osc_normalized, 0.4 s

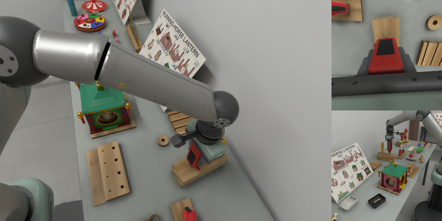R -8 -568 163, 0 0 -100, 99 14 0, 42. Base. Camera -187 -355 684, 55 -27 -79, -35 -93 8

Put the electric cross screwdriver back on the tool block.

[0.000, 0.000, 0.000, 0.000, 0.000, 0.000, -0.20, 0.000, 0.000, 0.000]
